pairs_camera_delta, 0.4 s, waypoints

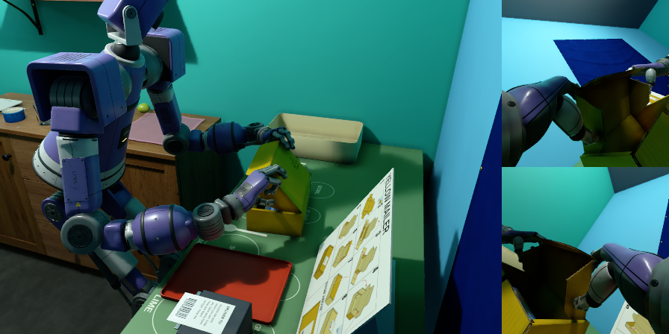R 67 57 1082, 73 14 67, 34 -92 -17, 64, tips 14 7 124, 24 86 125, 6 85 125, -10 41 65. L 111 -36 1260, 45 74 -50, -16 62 77, 71, tips 15 -4 124, 23 -90 125, 7 -90 125, -10 -40 66. Base. Camera 1461, -2 -88 -47

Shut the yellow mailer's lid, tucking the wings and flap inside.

R: position x=+7 y=-7 z=-26 rotation rx=-1.6 ry=-8.9 rz=+14.3 grip=+6 thumb thumb_x=+1 thumb_y=-3 thumb_z=+0 index index_x=+0 index_y=+3 index_z=+0 middle middle_x=+0 middle_y=+4 middle_z=+0 ring ring_x=+0 ring_y=-1 ring_z=+1 | L: position x=+0 y=+1 z=-1 rotation rx=-0.1 ry=+0.0 rz=+0.0 grip=+1 thumb thumb_x=+1 thumb_y=+1 thumb_z=+0 index index_x=+1 index_y=+2 index_z=+1 ring ring_x=+0 ring_y=+0 ring_z=+0 | base forward=+0 left=+0 turn_left=+0.0
